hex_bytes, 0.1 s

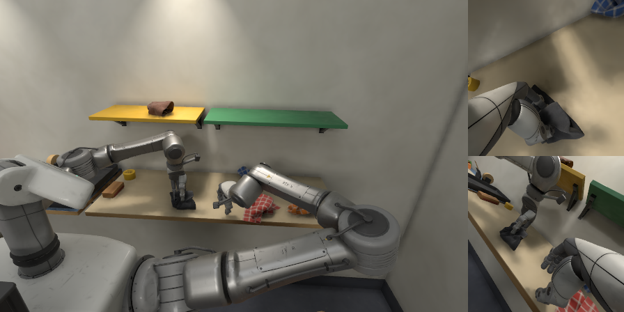R -27 554 743, -9 95 29, -30 -31 90, 38, tips 14 24 134, 25 78 136, 6 78 135, -11 79 131. L -206 587 835, 12 89 -43, 24 -45 -86, 11, tips 16 -35 134, 25 -62 135, 7 -62 135, -11 -57 132. Base. Camera 622, 1 42 91, 100 -2 0

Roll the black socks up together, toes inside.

800800800800800800A2B80080080080080080080080080080080080080080080087B806802CC37F38348018007B38008007B38008007A7800800800800
